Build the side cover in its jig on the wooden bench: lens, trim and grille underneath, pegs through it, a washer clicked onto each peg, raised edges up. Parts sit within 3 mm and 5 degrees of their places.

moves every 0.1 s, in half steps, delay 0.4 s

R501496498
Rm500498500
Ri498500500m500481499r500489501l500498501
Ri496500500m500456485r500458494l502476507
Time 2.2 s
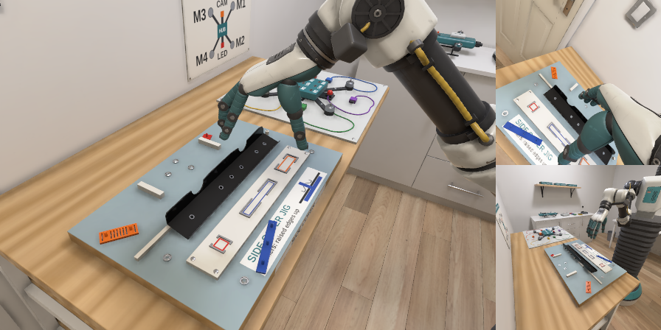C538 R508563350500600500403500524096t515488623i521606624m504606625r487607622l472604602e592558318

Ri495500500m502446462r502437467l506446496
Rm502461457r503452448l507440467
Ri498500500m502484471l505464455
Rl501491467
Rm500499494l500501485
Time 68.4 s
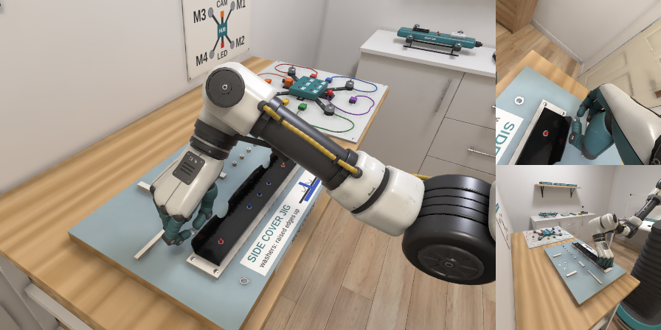C538 R486597333493600506439501421002t518534606i518558608m507544567r490540559l479540554e568568312

R501496497
Rr500502499l500501499
R502498499
R502504495
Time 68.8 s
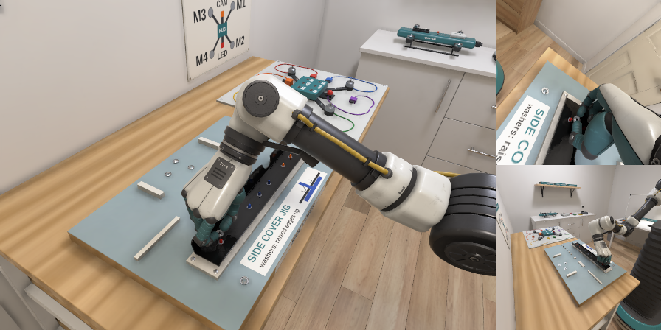C538 R491602335494600506439501421002t518534606i518558608m507544563r490541557l478541552e572569313

R505510491
R505510491
R502508495
R501506497
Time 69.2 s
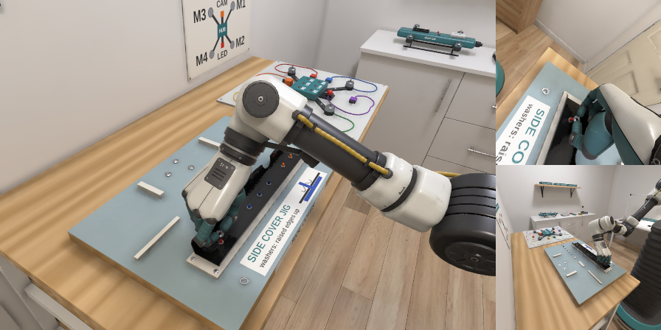C538 R491602335494600506439501421002t518534606i518558608m507545563r490543556l478542551e572569313

R501504497
hold
R501498497
hold
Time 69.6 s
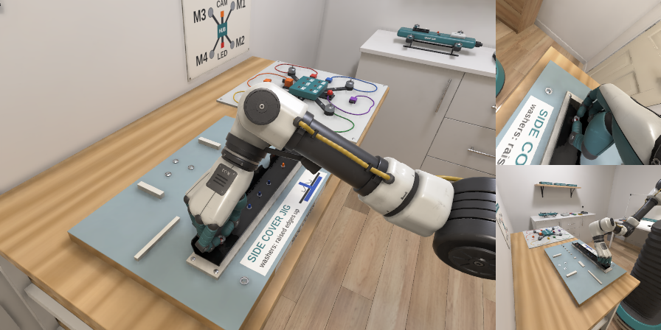C538 R492605334494600506439501421002t518534606i518558608m507545563r490543556l478542551e573570312

hold
Rt500503499i501497498
R501494497501500502500t501500500i500499500
R500492500506500510500t500498500i500502500
R501490502514500518500
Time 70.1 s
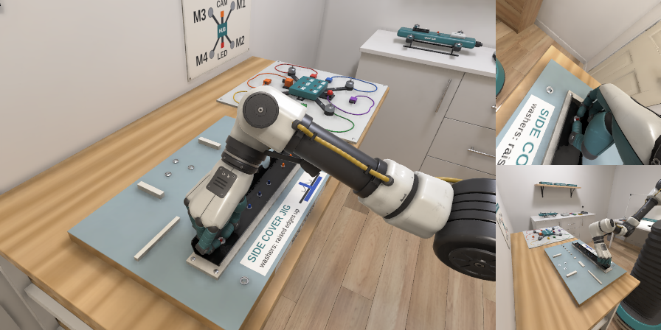C538 R492605334494600506439501421002t518534606i518558608m507545563r490543556l478542551e573570311

R503490501513500516500t499499500i499503500m500500502r500499501l500499501
Rm500499506r500499502
Rt500501500i500501500m500500506r500498506l501498505
R499498498t500501500m499500506r500499504l501499504
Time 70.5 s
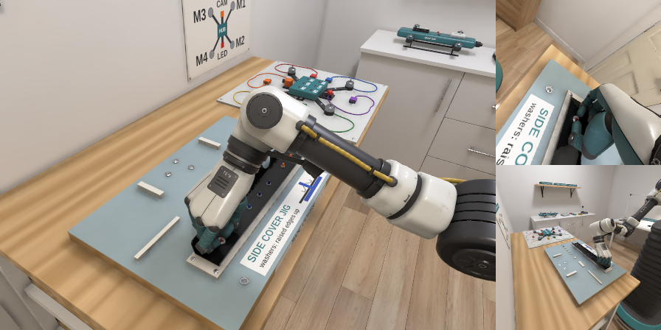C538 R491605335488599510439500421005t518532606i518559608m507545563r490543556l478542551e576571311

Rm499500505r500499507l501498504
Rm500499504l501499503
Rt500504500i500496500m500500503l500500504
Rt500502499i500497499m500500501
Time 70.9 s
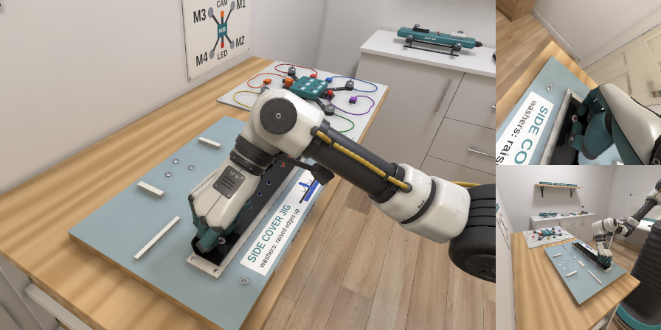C538 R492604335484598512439500421005t518533606i518561608m507544570r490541561l478540555e578571311

R499498498t500503500i500497500m500500501r500500501
Rt500500499i500498499
Rt500501501i500499500
R501498497t500499500i500498499
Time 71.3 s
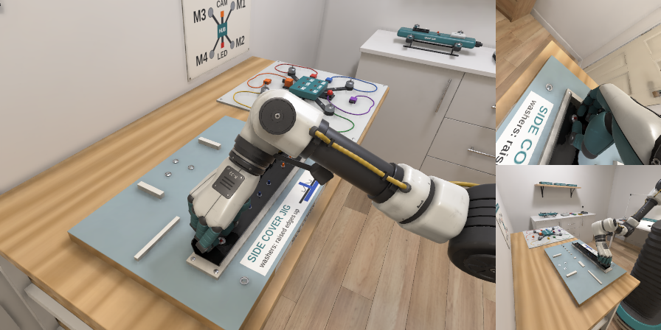C538 R492604335484598512439500421001t518535606i518558608m506543574r490541566l478539559e578571311

Rt500501500i500500501
R501504497t500501499i500498499m500500499r500500499
R501508497t500499500i500500501m500501500r500499500
R501514497t500500501i500501500
R502522499t500499501i500501501m500500501
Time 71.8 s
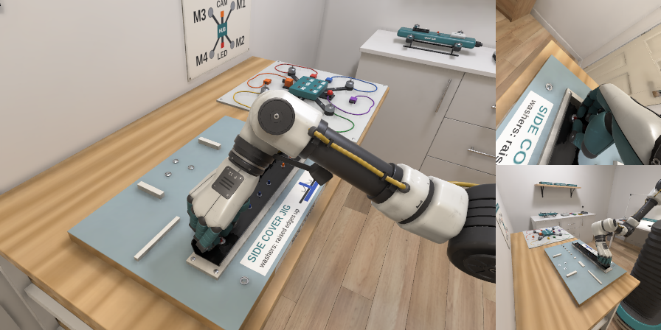C538 R491604335484598512439500421000t518536606i519557608m506543574r490541566l478539560e578571311

R504530498t500502499i500499500m500500499r500501499l501500499
R504534498t500504499i500496500m500500497r500500497l501500497
R504534498t501505499i501495500
Rm500500497r500500497l501500497
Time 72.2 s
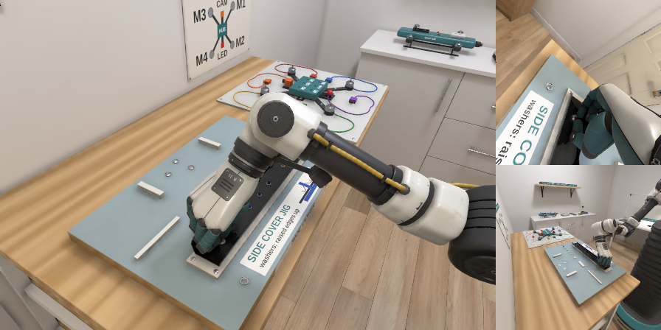C538 R491605335484598513439500421000t518537605i519556606m506544574r490540566l478539560e578571311

Ri500496501m500500497r500500497
Rm500500497r500500497l500500498
hold
R506522500t501503501i500498502l500500499
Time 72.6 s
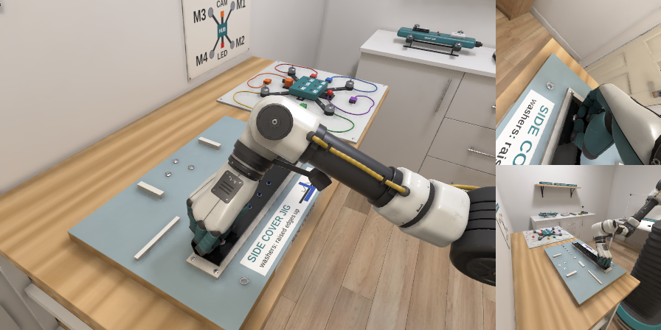C538 R491606335483598513439500421000t517537603i520555604m506544571r490540563l479539557e577571310

R506506500t501500502i499501503m500500502r500500502l500500501
R504496500t501496503i499505504m500501503r500501504l500500504
R504492498t501494503i499507504m500501504r500500503
R503484497t500494503i499507504m500500502r500500502l500500503
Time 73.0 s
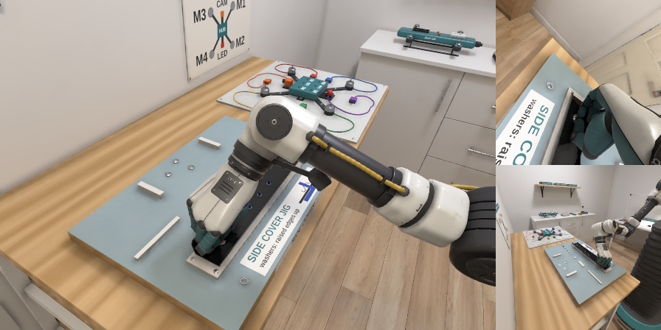C538 R491606335483598513439500421000t517538603i519555603m507544568r490540560l479539554e577571310

R502478495t500496502i499506503m500500502r500500502
R505476487500498500500t500499500i499503501
R516482472498500496500i500500499m500499502
R530492451494500492500
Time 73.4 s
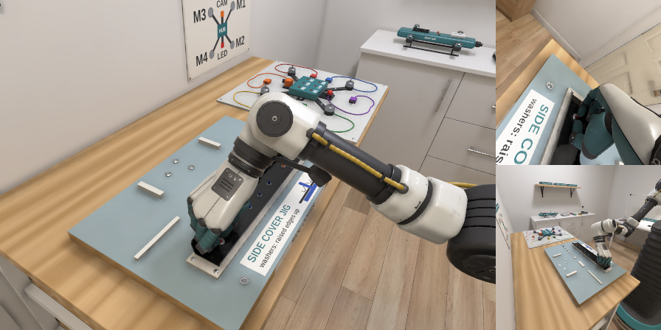C538 R491605335485598512439500421005t518533606i518561608m507545572r491540564l479539558e578571311

R541500431491500489500i500499499
R542506429491500489500i500499500
R535512443492500490500
R522510465
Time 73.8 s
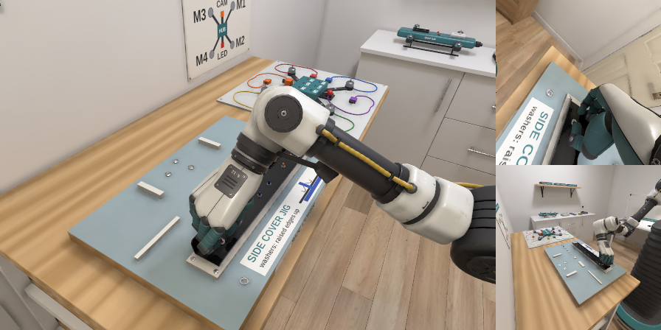C538 R494602330487599511439501421006t518532606i518563608m507544574r491540565l479539559e580573310

R510506483
hold
hold
hold
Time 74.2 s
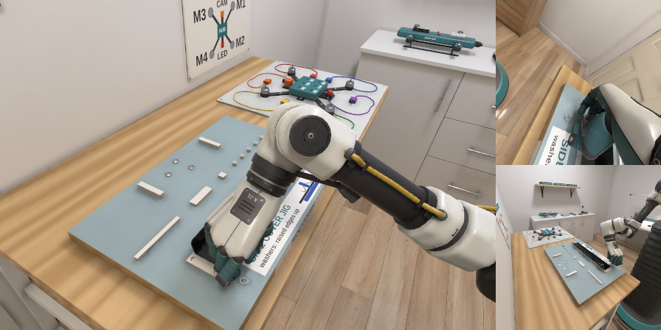C538 R502604319493600506439500421006t518532606i518562608m507543574r491540565l479539559e585576304

R499496498
hold
R497496499
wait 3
R500510496
